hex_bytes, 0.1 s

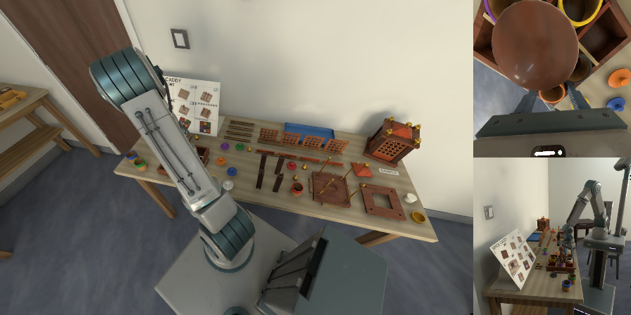R -227 685 472, 5 99 -10, 85 1 53, 63. Base. Head -55 52. Camera 743, 0 79 62, 100 0 0

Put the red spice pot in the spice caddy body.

7BC82275E8008008006DF800800800800800
